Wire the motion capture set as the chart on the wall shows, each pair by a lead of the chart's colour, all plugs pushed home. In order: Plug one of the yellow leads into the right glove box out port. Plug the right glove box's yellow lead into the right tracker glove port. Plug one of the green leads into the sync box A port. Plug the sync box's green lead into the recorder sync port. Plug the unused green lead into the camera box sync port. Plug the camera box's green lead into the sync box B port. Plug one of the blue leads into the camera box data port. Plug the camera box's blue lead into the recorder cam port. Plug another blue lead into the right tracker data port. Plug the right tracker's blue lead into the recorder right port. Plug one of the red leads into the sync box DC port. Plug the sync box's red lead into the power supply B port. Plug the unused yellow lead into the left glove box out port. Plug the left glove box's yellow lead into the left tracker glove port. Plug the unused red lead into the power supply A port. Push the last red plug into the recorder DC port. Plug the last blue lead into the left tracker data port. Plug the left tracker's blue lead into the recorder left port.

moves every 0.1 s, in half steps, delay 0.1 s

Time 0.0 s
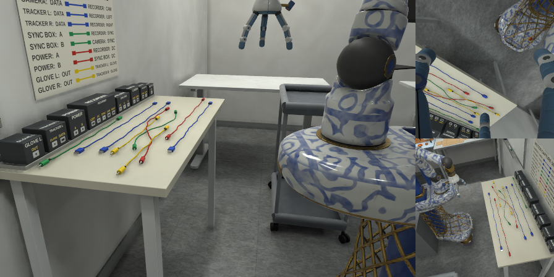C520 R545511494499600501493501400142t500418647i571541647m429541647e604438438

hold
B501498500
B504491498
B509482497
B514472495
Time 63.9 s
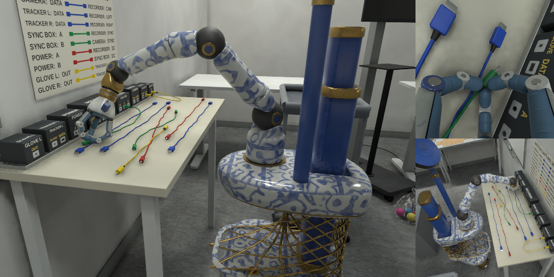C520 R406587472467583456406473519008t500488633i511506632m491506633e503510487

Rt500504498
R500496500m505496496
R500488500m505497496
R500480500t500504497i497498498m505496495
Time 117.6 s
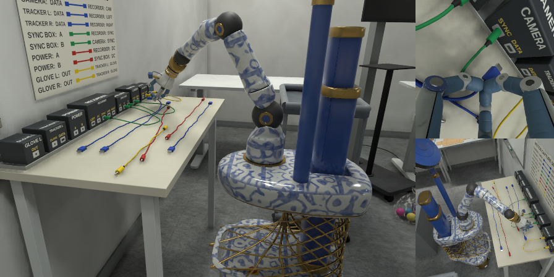C520 R436579596441579519493472596001t500490633i506503631m493505633e519498524

R469504510498490501500
R473504508498494501500
R477506508498496501500
R481506506
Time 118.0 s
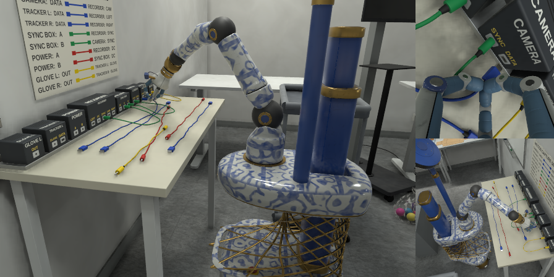C520 R429580598440579513486474596001t500490633i506503631m493505633e513503529

R486504508
R489504506
R491502505
R490500503
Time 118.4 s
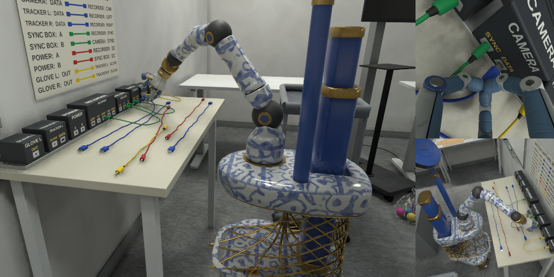C520 R426582599440579512486474596001t500490633i506503631m493505633e511505530

R492500502501500502500
R491500500502500508500t500506495m509494493
R491498500502500512500t500507495i494497496
R490500499503500514500t500508495i493497495m511493492
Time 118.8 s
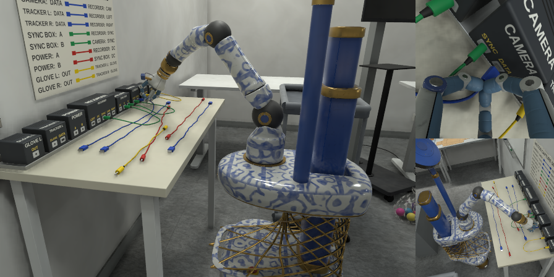C520 R425582599438578513486474595001t500490633i505502631m492505633e511505531

R488498500505500513500
R487500501503500510500
R484500500
R485502501
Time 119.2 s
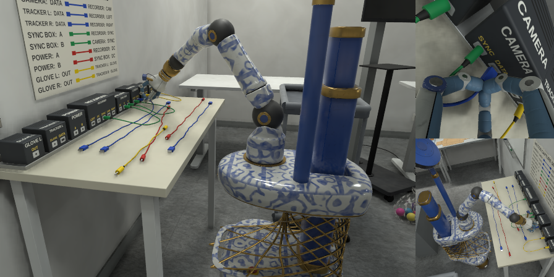C520 R424581600432572514489470595001t500490633i505502631m492505633e513504532

R487500501
R488500502501500502500
R489500501
R496500500
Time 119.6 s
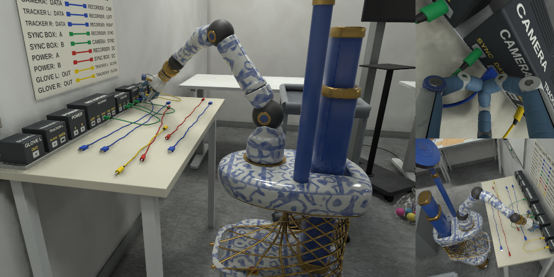C520 R423581600432572515489470595001t500489633i505502630m492504633e513504532

R499500498
R505500497
R510500497
Rt500507495i494497496m510494492
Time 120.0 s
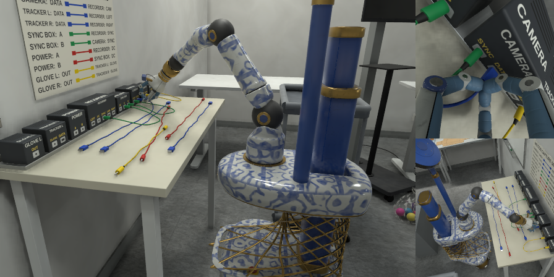C520 R424581599431571515489470595000t500490633i505503631m492505634e514503532

R506498499t500508495i493496495m511493491
Rm511492491
Ri492496494
hold
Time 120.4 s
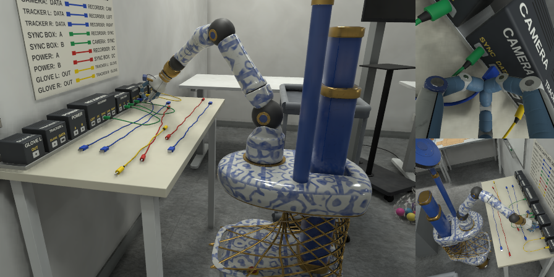C520 R424581599431571515489470595000t500491633i506503632m493506634e514503532

Rt500504496i496498496m507494493
Rt500498498i503502499m499499496
Rt500494499i507505501m494502498
Rt500493500i507505502m493503499
Rm494503501
Rm497501501
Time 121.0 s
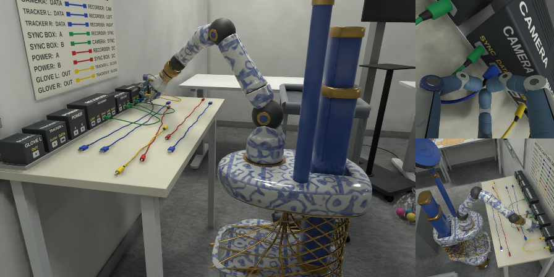C520 R425581599431571515489470595009t500486632i510506632m489507632e514503532

Rt500499500
hold
R502498499
R506492499
R514478497
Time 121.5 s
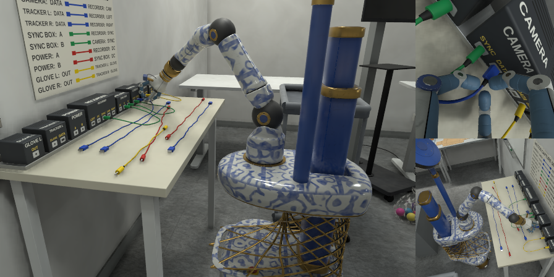C520 R425581599431571515489470595015t500484632i513508633m486508633e515503531

R524464494500498500500
R535460485500486500500t500501500
R538462474499474498500
R522472445499466498500e525486487
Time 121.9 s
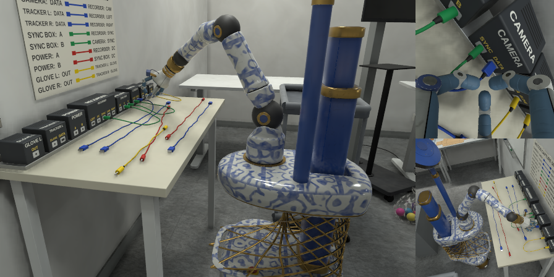C520 R429575597431571512486470594015t500484633i513508633m486508633e519500530

R501484415501464497500
R487492398500462496500
R483494393500462496500
R480496392500464496500
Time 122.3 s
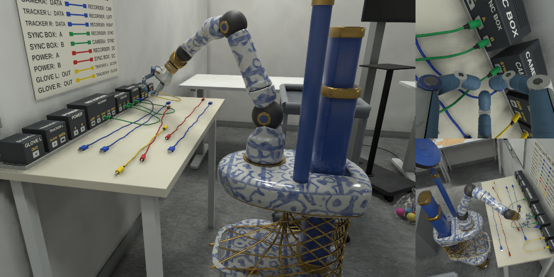C520 R431571582431572496463470588014t500485632i513508633m486508633e524497526

R479496391500464496500
R478496393503464496500
R477498396503466496500
R477498396501466497500
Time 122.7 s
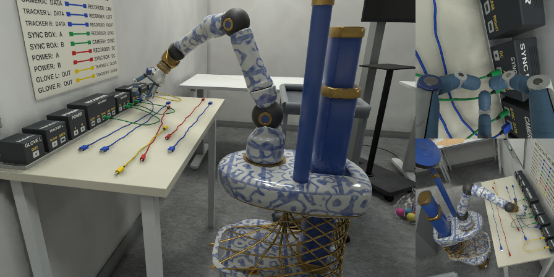C520 R427570556437574478439470573014t500485632i513508633m486508633e526495521

R475498395501466497500
R476500394501466497500
R476500394503468496500
R476500397503468496500
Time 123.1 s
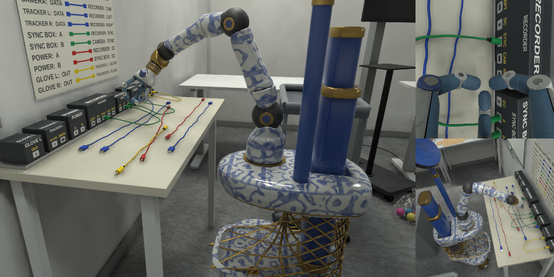C520 R422570536444576466424470558014t500485632i513508633m486508633e524495518

R475500395502468499500
R475500395502466499500
R477500396502466499500
R477502396504468498500
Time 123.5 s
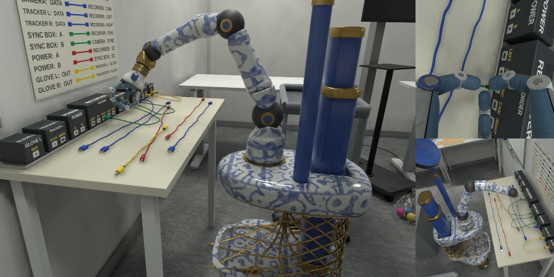C520 R417570511457578455411471535014t500485632i513508633m486508633e518498514

R477502396504468498500e464518472
R478504393502468499500
R478506393503468501500
R479512400503468501500
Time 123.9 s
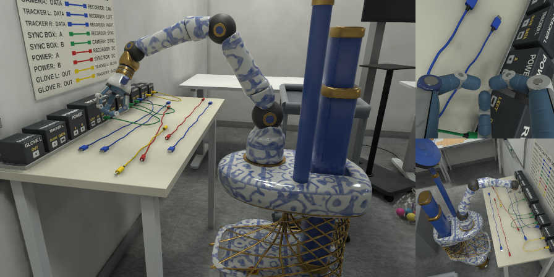C520 R413571492467579449405471516014t500485632i513508633m486508633e512501510

R480518406503468501500
R486522428502476499500
R488520449500484500500
R493514474498492501500
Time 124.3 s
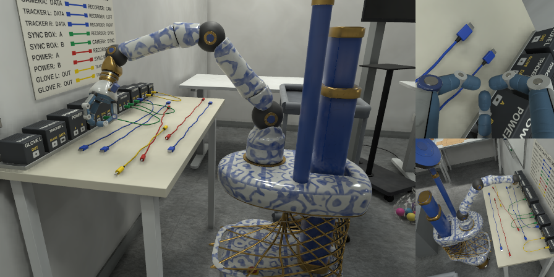C520 R410574472479581445404472495014t500485632i513508633m486508633e503507505

R496506493
hold
hold
R488514474501504502500
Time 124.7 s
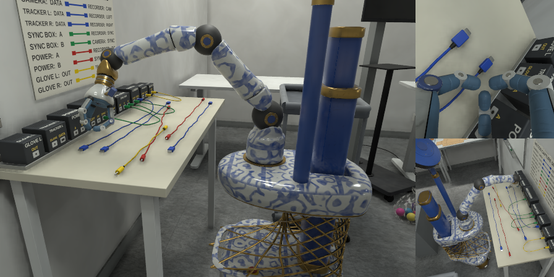C520 R409576469481580444405471491014t500485632i513508633m486508633e501509505

R480528452501508502500
R484538459
R494536485
R499530498500500500500
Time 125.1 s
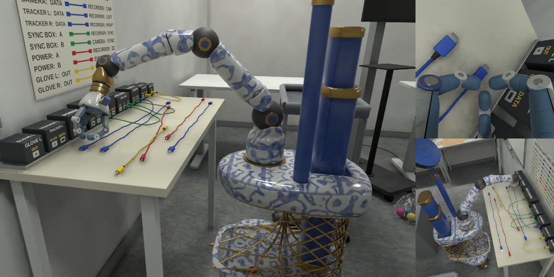C520 R406582462479581445404471494014t500485632i513508633m486508633e499511502

R502526499
R500518500
R500510500
Rt500499501
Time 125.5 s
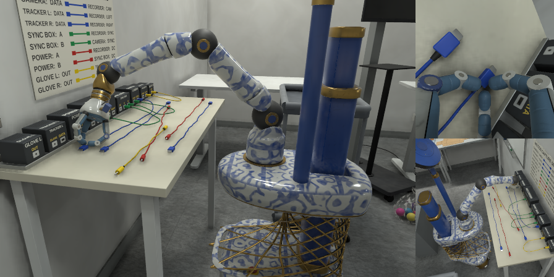C520 R406587462479581445404471494014t500486631i513508633m486508633e498512502

Rt500498502
hold
hold
hold
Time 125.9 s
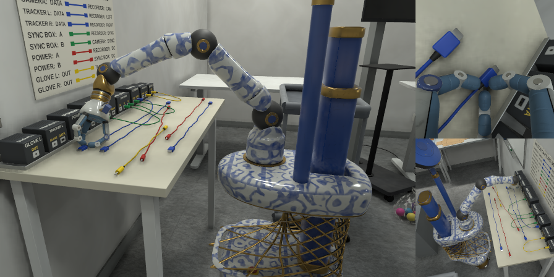C520 R406587462479581445404471494015t500484633i513508633m486508633e498512502

R500500500t500503500i497498500m503499500
R500502500t500505500i495497500m505498500
Rt500505500m505497500
R501502502t500505500i495497500m504497500
R500502500t500505500i495497500m505497500
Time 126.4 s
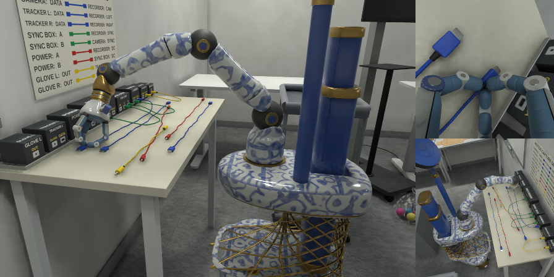C520 R406587462479581445404471494006t500489633i509505633m491506633e498512502

R500502500t500501499i498499499m502499499
R500504500t500503496i495497495m505497495
R500504500t500506494i491495492m509495492
R500496500t500507494i491494492m510494491
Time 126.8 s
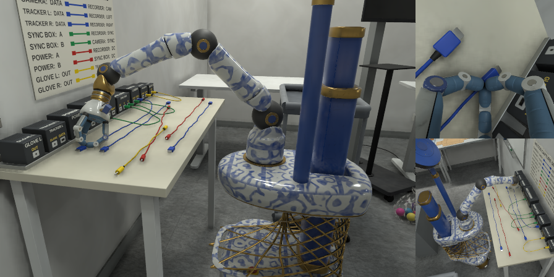C520 R406587462479581445404471494004t500489633i508505632m491506633e498512502

R500486500t500505496i495497497m507495494
R500478500t500505497m507495495
R500472500i496498498m506495495
R500466500
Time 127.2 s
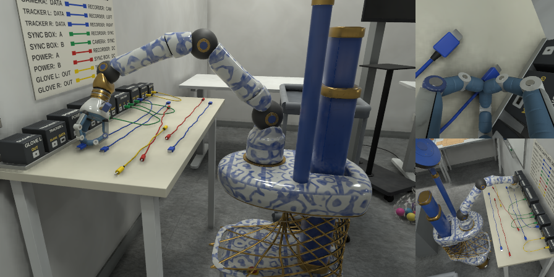C520 R406585462479581445404471494001t500490632i505503630m492506633e498512502

R500464500
R500476500
hold
hold
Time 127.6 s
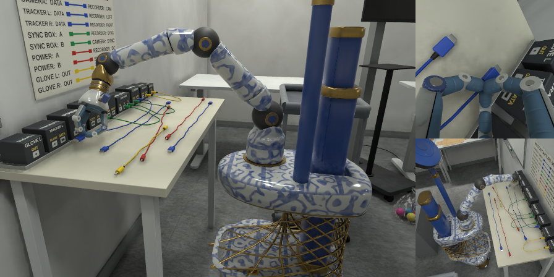C520 R406579462479581445404471494001t500490633i505503630m492506633e499510502

hold
R505488513500510500500
R511474528500520500500
R517462543498530501500
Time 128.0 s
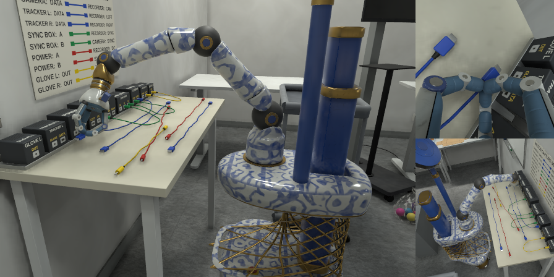C520 R407577464476581446404471499001t500490633i505503630m492506633e500510502

R517460552497534499500
R519464560497538499500
R519472560497540499500t500506496i495497497m508494494
R521480559498540501500t500507496i494497496m509494493
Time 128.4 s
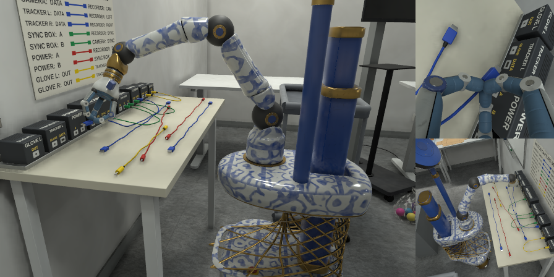C520 R410570475463580452407471523001t500490633i505503630m492506633e511501504

R523486558500540500500t500507495
R524492560499540498500i493496495
R524494560499540498500t500507495
R523498558498540501500
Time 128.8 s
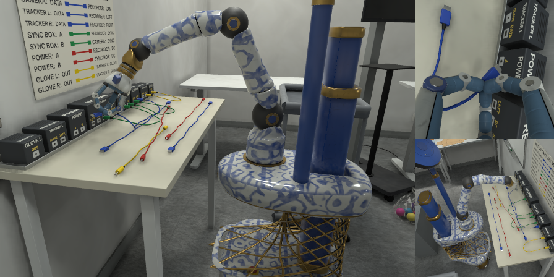C520 R415567490450579465419472552001t500490633i505503630m492506633e525495505

R523498558498540501500
R523502558500540500500
R521504559500540500500
R521506559500540500500
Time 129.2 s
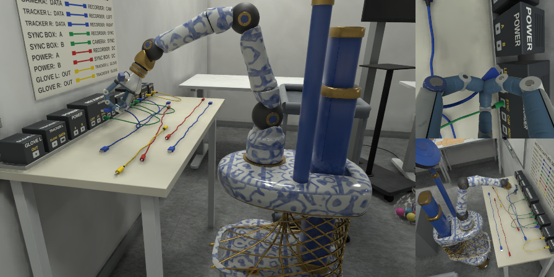C520 R419568502441578480438472573001t500490633i505503630m492506633e533492506

R519508560498540501500
R517514557499540503500
R515522560501542502500
R512534560500540500500
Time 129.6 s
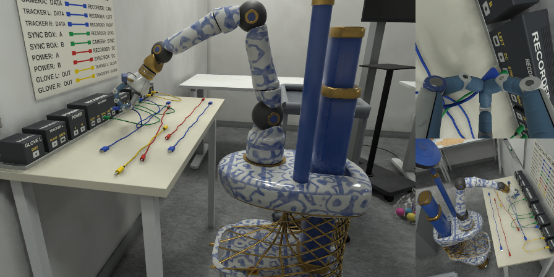C520 R422570514437577494459473587001t500490633i505503630m492506633e537491507

R508542557500538500500
R504538548501530502500
R502528533501522502500e483506482
R501516518500512500500t500506496i494497497m508494494
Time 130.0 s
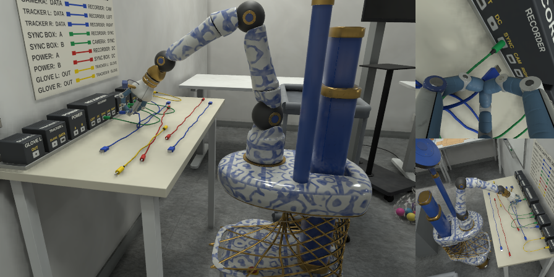C520 R424577525437577509481473594001t500490633i505503630m492506633e535491506

R498506505t500505497i496498498m507495495
hold
R500500500
Rt500506496
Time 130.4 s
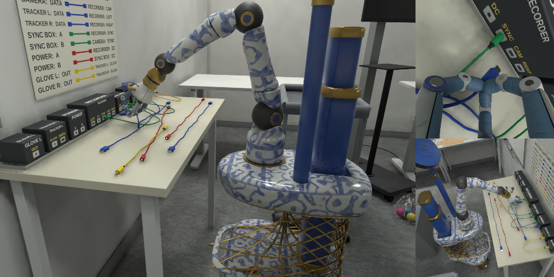C520 R424579526437577511484473595001t500490633i505503631m492506633e534492504

hold
hold
R487502505502498504500
R474504507502496508500
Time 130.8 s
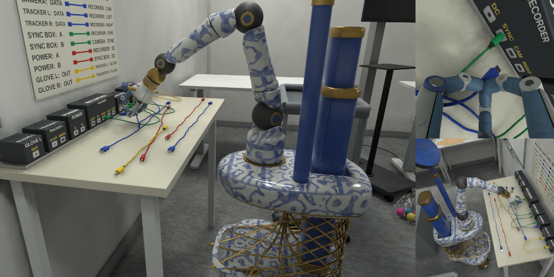C520 R424578526437577511484473595001t500490633i505503631m492506633e534492504

R467508511501494511500
R469506510501494511500i495497497m508495494
R472504511500496509500t500507496i494497496m509494493
R476504506t500506496i495497497m508495494
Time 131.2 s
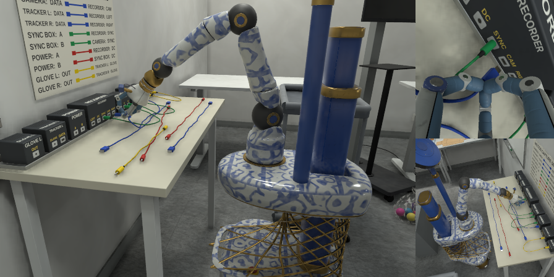C520 R417580529432572510483471594001t500490633i505503631m492506633e529493506

R482504505m507495494
R486504503
R489502506
R491504505501498502500
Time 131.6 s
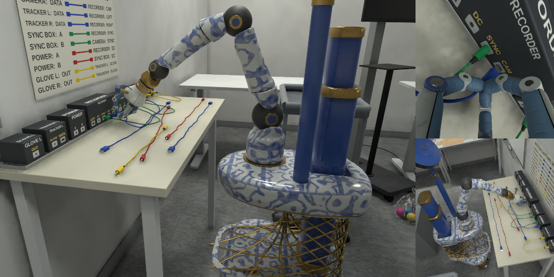C520 R413581530431572510483471594001t500491633i505503631m492506633e526494508

R492502502
R490500503
R489498501i494497496m509494493
R489498501t500507495i494496496
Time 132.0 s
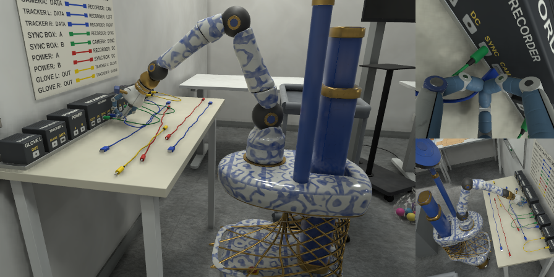C520 R412581530430571509482470594001t500490633i505503631m491505633e524495509

R489496501t500508495i493496495m511494492
R488496502
R485498501
R485500501
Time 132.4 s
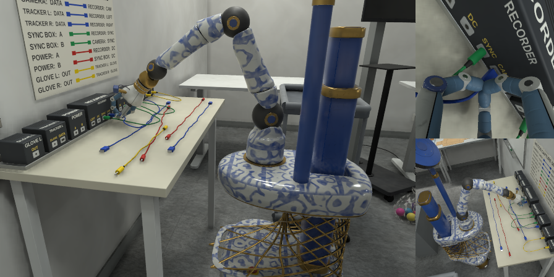C520 R411581530430571509482470594001t500490633i504502631m491505633e524495509

R488500502
R486498503
hold
hold
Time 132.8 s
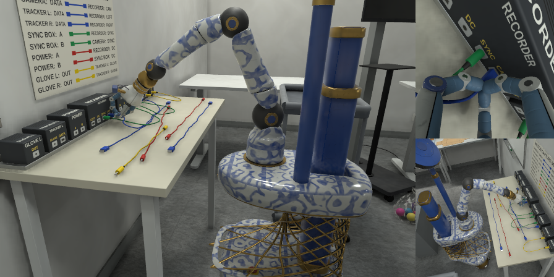C520 R410581531431571509482470594001t500490633i504502631m491505633e523495509

R493500499
R497500499
R504500498
R508500498
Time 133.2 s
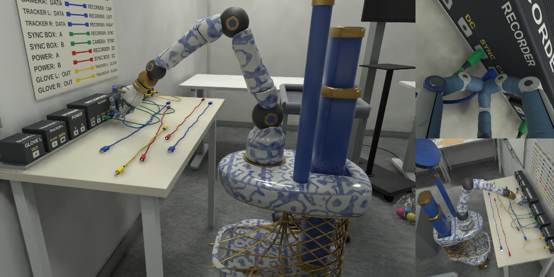C520 R410581531430571509482470594001t500490633i504503631m491505634e523495509

R508500498t500507495i494497496m510494493
Ri495497496m509494493
Rt500507495i494496495m509493492
Rt500508494i493495494m510493491
Ri492495494
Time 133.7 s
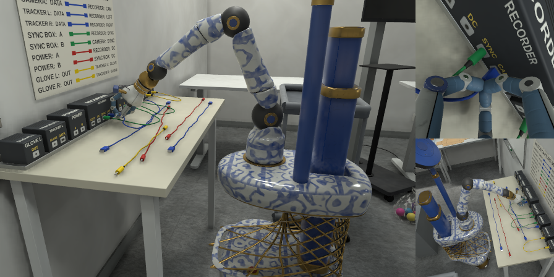C520 R411581530430571509482470594000t500491633i505503631m492506634e524495509

Rt500504496i497498497m506495494
Rt500496498i505503500m498500497
Rt500491499i511506501m492504498
Rt500490500m491504499
Ri508505502
Rt500496501
